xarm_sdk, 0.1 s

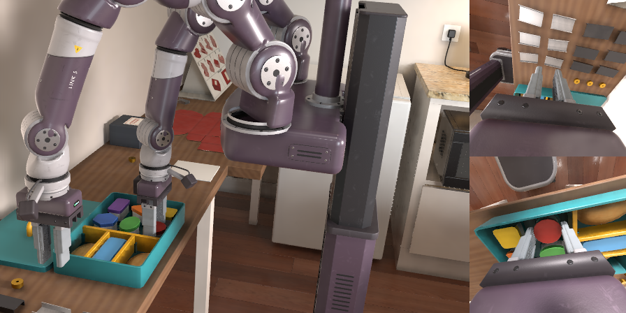R 293 96 47, 0 0 -100, 3 100 0, 52. L 360 424 147, -1 0 -100, 100 -1 -1, 24. Base. Camera -76 1163 669, 16 -92 -37, -98 -20 6
right.set_servo_cartesian([293.0, 95.5, 46.7, 179.7, -0.2, 178.4])
right.set_gripper_position(468)
left.set_servo_cartesian([360.2, 424.2, 147.2, -179.6, -0.1, 89.3])
left.set_gripper_position(216)
base.move(0.0, 0.0, 0.0)

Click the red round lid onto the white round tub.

right.set_servo_cartesian([293.1, 95.2, 46.7, 179.8, -0.2, 178.4])
right.set_gripper_position(567)
left.set_servo_cartesian([360.6, 423.9, 147.0, -179.5, -0.1, 89.3])
left.set_gripper_position(243)
base.move(0.0, 0.1, 0.0)
